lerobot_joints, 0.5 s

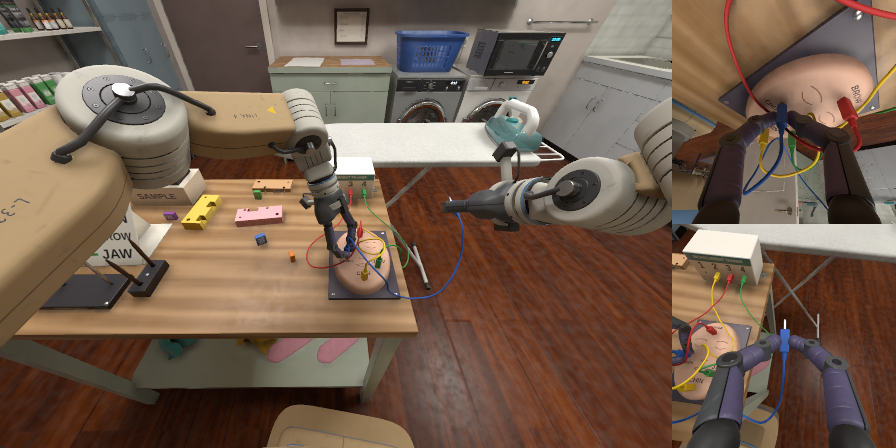R joints 127 35 -110 126 -62 -25 -105, 498 -175 172, 73 19 -66, 25 -97 -1, 6, tips 0 -11 146, 0 12 146. L joints 109 -1 -120 57 -55 50 -44, 456 33 55, -21 -36 -91, 91 -41 -5, 5, tips 0 9 145, 0 -13 146. Torso joints 406. Base. Camera 113 11 459, 72 11 -69, 14 -99 0
{"right_j1.pos": 126.7, "right_j2.pos": 34.6, "right_j3.pos": -109.7, "right_j4.pos": 126.1, "right_j5.pos": -61.8, "right_j6.pos": -25.4, "right_j7.pos": -104.6, "right_grip.pos": 5, "right_thumb_x.pos": 0.0, "right_thumb_y.pos": -10.8, "right_thumb_z.pos": 145.6, "right_index_x.pos": 0.0, "right_index_y.pos": 12.1, "right_index_z.pos": 146.3, "left_j1.pos": 109.2, "left_j2.pos": -1.1, "left_j3.pos": -120.3, "left_j4.pos": 56.6, "left_j5.pos": -55.0, "left_j6.pos": 50.4, "left_j7.pos": -44.1, "left_grip.pos": 4, "left_thumb_x.pos": 0.0, "left_thumb_y.pos": 9.0, "left_thumb_z.pos": 145.0, "left_index_x.pos": 0.0, "left_index_y.pos": -12.5, "left_index_z.pos": 145.8, "t1.pos": 405.7, "forward.pos": 0.0, "left.pos": 0.0, "turn_left.pos": 0.0}

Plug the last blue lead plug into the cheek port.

{"right_j1.pos": 126.6, "right_j2.pos": 34.6, "right_j3.pos": -109.7, "right_j4.pos": 125.8, "right_j5.pos": -61.7, "right_j6.pos": -25.3, "right_j7.pos": -104.8, "right_grip.pos": 0, "right_thumb_x.pos": 0.0, "right_thumb_y.pos": 1.9, "right_thumb_z.pos": 140.0, "right_index_x.pos": 0.0, "right_index_y.pos": -7.0, "right_index_z.pos": 137.1, "left_j1.pos": 107.8, "left_j2.pos": -1.3, "left_j3.pos": -120.8, "left_j4.pos": 56.0, "left_j5.pos": -54.3, "left_j6.pos": 49.9, "left_j7.pos": -44.3, "left_grip.pos": 0, "left_thumb_x.pos": 0.0, "left_thumb_y.pos": -17.8, "left_thumb_z.pos": 129.1, "left_index_x.pos": 0.0, "left_index_y.pos": 26.7, "left_index_z.pos": 119.9, "t1.pos": 405.4, "forward.pos": 0.0, "left.pos": 0.0, "turn_left.pos": 0.0}
